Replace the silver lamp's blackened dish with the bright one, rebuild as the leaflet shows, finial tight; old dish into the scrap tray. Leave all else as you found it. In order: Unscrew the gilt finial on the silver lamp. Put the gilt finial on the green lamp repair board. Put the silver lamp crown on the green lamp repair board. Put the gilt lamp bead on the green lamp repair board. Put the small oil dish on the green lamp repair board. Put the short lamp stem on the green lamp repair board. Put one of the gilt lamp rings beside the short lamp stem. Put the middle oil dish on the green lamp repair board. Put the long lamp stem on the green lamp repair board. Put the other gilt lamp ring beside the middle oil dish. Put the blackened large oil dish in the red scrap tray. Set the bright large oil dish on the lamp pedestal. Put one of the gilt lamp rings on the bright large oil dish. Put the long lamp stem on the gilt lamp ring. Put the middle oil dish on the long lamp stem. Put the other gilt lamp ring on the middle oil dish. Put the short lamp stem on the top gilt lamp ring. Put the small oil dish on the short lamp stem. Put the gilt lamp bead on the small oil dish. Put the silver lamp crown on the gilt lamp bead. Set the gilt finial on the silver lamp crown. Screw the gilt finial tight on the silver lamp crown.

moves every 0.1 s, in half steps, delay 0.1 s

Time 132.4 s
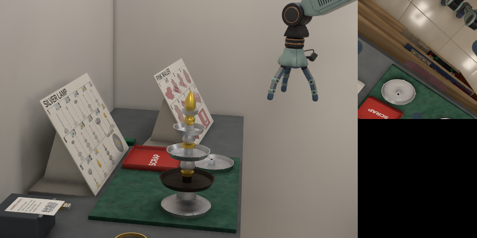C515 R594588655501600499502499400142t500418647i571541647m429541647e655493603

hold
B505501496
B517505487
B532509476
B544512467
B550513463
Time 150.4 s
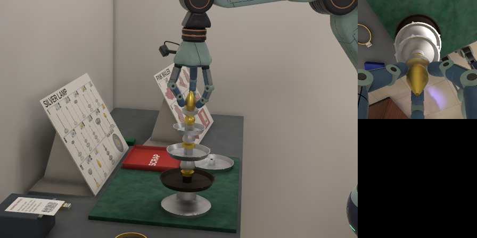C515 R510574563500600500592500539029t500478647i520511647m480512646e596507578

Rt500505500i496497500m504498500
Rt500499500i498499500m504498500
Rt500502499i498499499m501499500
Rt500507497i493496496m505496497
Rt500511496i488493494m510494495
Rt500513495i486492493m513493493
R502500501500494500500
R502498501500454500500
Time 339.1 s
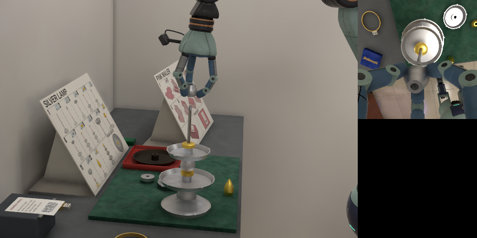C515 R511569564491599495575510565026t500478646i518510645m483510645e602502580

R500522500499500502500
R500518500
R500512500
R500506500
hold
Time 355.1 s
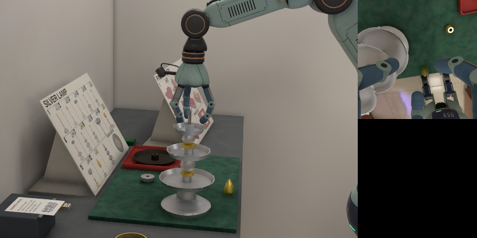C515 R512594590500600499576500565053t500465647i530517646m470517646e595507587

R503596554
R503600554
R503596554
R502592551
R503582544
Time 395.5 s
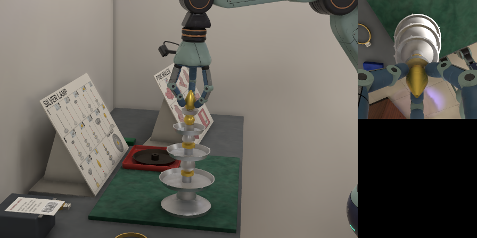C515 R510574563500600500591500542027t500479646i518510646m481510646e596507578

R500500500502412501500
R500500500502394501500t500499500i502501500m498501500
R500500500500390500500t500499500i502501500
R499500502501390498500t500498501i502501501m499501501
R499500502503390500500
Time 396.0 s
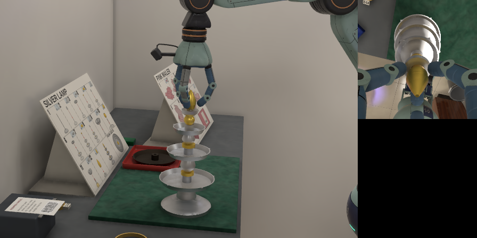C515 R510574564500600500528500596033t500476646i521512646m478512646e596507578

R500500500502390501500
R501500498500390500500
R500500500501390498500
R500500500503388500500
R500500500502390501500m499500500
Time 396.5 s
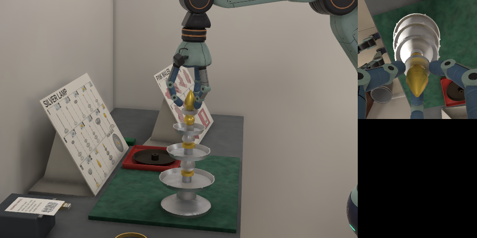C515 R510574564500600500432500573035t500474647i522513647m478513647e596507578

R500500500500390500500
R500500500501390498500
R500500500501390498500
R500500500502390501500
R500500500502390501500
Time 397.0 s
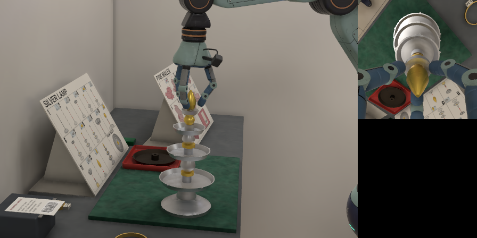C515 R510574564500600500402500478036t500474647i522513647m477513647e596507578

R500500500503390500500
R500500500501390498500
R500500500501392498500
R500500500502390501500
R500500500502390501500
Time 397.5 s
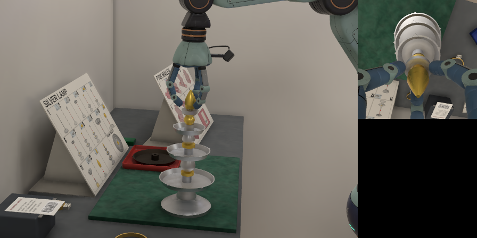C515 R510574564500600500469500405036t500474647i522513647m477513647e596507578

R500500500501390498500
R500500500501392498500
R500500500502390501500
R500500500502390501500
R500500500502390501500
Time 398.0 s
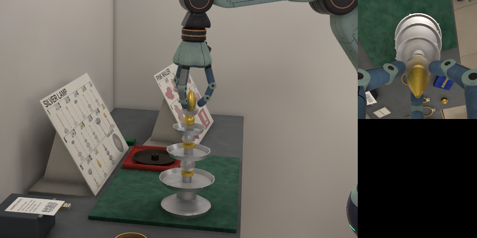C515 R510574564500600500566500425036t500474647i522513647m477513647e596507578

R500500500500392500500
R500500500501398498500
R500500500502436501500
R500500500500478500500
R500500500500496500500
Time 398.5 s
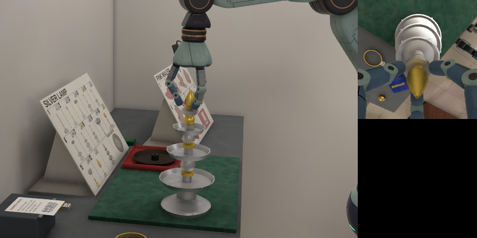C515 R510574564500600500600500495036t500474647i522513647m477513647e596507578

hold
Rt500505500i495498500m505497500
hold
Rt500506500i495497500m505497500
Rt500505500i495497500m506497500
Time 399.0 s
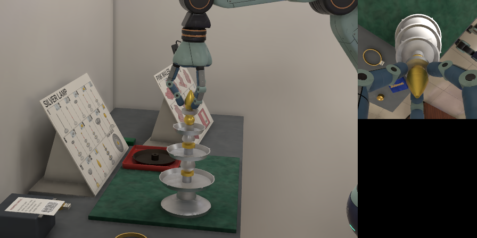C515 R510574564500600500600500495028t500478647i519511647m481511647e596507578

Rt500505500i498498500m501500500
Rt500503498i495497497m506497497
Rt500507496i490494494m511494494
Rt500511494i485492492m516491491
R500500500500508500500
R500498500500546500500
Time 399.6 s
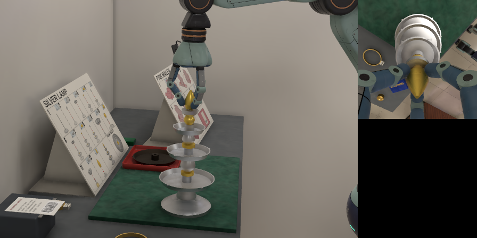C515 R510574564500600500600500495023t500481646i517509646m482510647e596507578

R500498500500588500500
R500500500497608500500
R500500500497608500500
R500498500500610500500
R500498500500610500500
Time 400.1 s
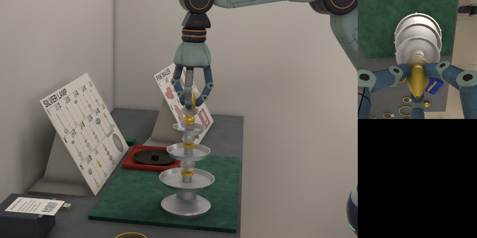C515 R510574564500600500569500428023t500481646i517509646m483510647e596507578

R500500500497610500500
R500500500497612500500
R500498500499610502500
R500500500500610500500i485494493m514490493
R499500502498612499500
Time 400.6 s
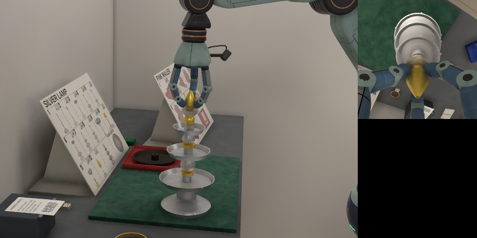C515 R510574564500600500473500404023t500481646i517509646m483510647e596507578

R497500500497612500500
R499500502499612502500
R499500502500610500500
R499500502500612500500
R499500502499610502500
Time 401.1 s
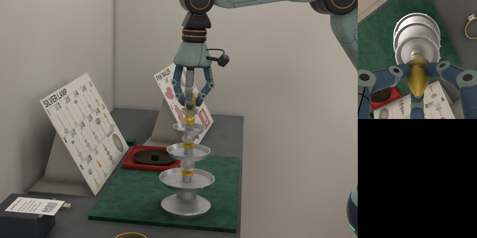C515 R510575563500600500403500475022t500481646i517509646m483510647e596507578

R499500502497610500500i485495493m513491492
R499500502498612499500
R499500502500610500500
R499500502500612500500
R500500503499608502500
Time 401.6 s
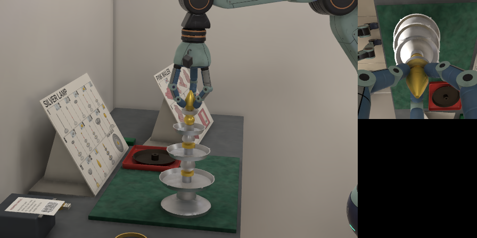C515 R510575563500600500430500572022t500481646i517509646m483509647e596507578

R500500503499608502500
R500500503498610499500
R500500503498610499500
R502500501500610500500
R502500501500610500500
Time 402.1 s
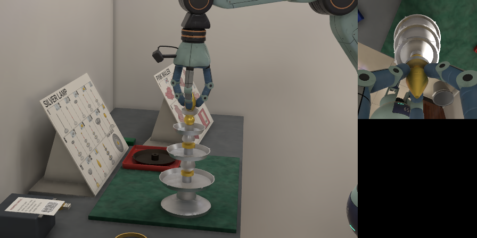C515 R510575563500600500526500597022t500481646i516509646m482509646e596507578

R500500500497610500500
R500500500497602500500
R502500501500566500500
hold
R500498500500504500500
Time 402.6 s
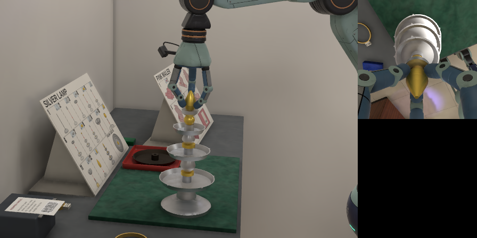C515 R510575564500600500592500540022t500481646i516509646m482509646e596507578

hold
hold
hold
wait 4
R502498501500498500500t500505498i493497497m508496497
R502498501500496500500t500499500i499500500m501500500
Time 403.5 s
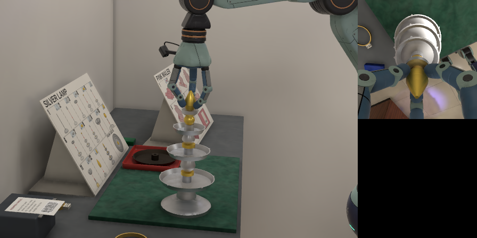C515 R510575564500600500592500539023t500481646i516509646m482509647e596507578

R500498500500496500500t500498500i502501500m498501500
R500498500500488500500t500496500i504502500m497502500
R501500498500450500500t500496500i504502500m497502500
R501500498500412500500i503502500m497502500
R500500500503396500500i502501500
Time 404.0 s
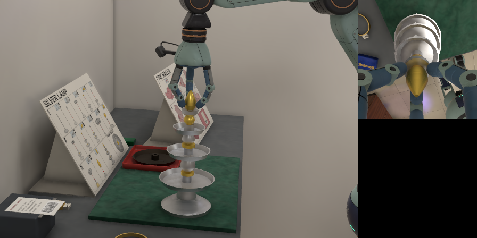C515 R510574563500600500578500562032t500476647i520512646m478511647e596507578

R499500502503392500500t500499500i502501500m499501500
R500500500500392500500m500501500
R500500500500390500500
R500500500502390501500
R500500500503390500500
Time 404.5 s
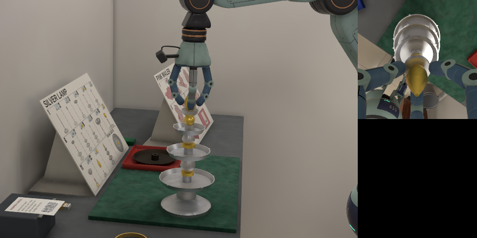C515 R510574564500600500487500599035t500474647i522513646m477512647e596507578

R500500500501392498500
R500500500500390500500
R500500500500390500500
R500500500503390500500
R500500500503390500500
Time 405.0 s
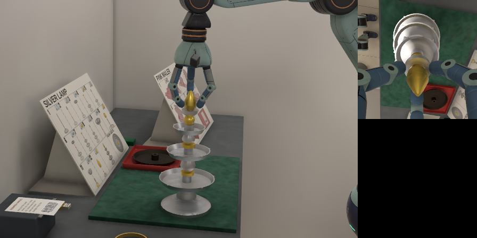C515 R510574564500600500408500540035t500474647i522513646m477512647e596507578

R500500500500388500500
R500500500500390500500
R500500500502392501500
R500500500503390500500
R500500500503390500500
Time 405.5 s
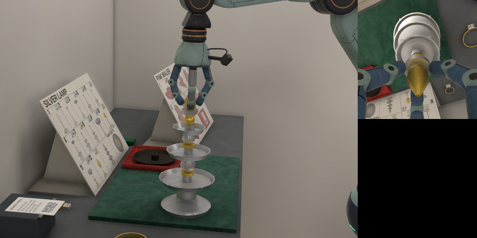C515 R510574564499600500419500441035t500474647i522513646m477512647e596506578

R500500500502390501500
R500500500500392500500
R500500500501392498500
R500500500503388500500
R500500500502390501500
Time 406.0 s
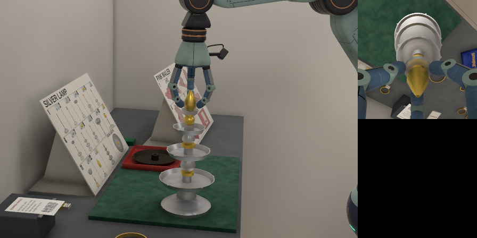C515 R510574564500600500509500400035t500474647i522513646m477512647e596507578

R500500500502390501500
R500500500502392501500
R500500500503388500500
R500500500501390498500
R500500500500398500500
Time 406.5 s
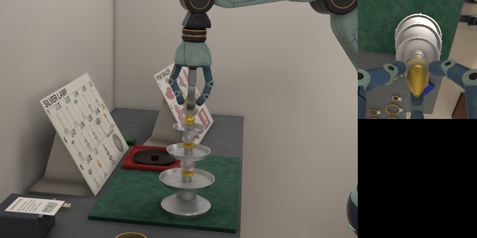C515 R510574564500600500591500458035t500474647i522513646m477512647e596507578

R500500500500438500500
R500500500500478500500
hold
hold
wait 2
Rt500505500i496498500m506497500
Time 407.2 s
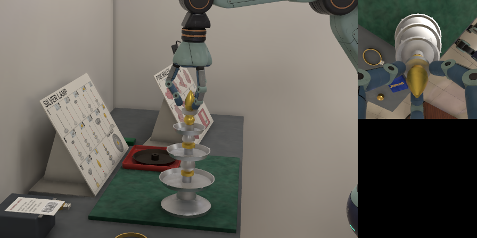C515 R510574564500600500600500495035t500474647i522513646m477512647e596507578

hold
Rt500505500i496498500
Rt500505500i496498500
Rt500503500i496497500m501500499
Rt500500499i498499500
Rt500504498i495497498m508496497
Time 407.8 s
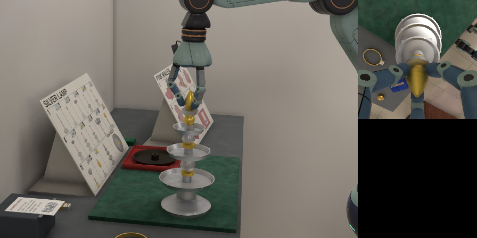C515 R510574564500600500600500495026t500480647i517510647m481511647e596507578

Rt500508496i491495495m513493494
R500500500500524500500t500509497
R500500500500568500500i491495495m511493495
R502500501500600500500
R502500501500610500500i490495495m511492495
R500500500498612499500t500509496i489494495m512491494
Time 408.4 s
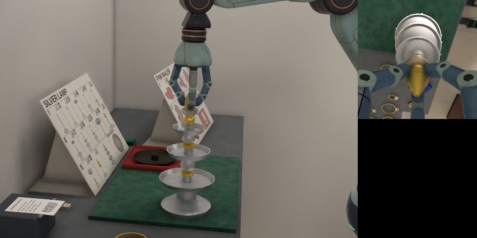C515 R510574564500600500583500444023t500481647i517510646m483510647e596507578

R500500500497612500500t500511496i488493494m514491493
R500500500499612502500t500511495i487493493m514490492
R500500500500608500500
R500500500498610499500
R500500500497612500500
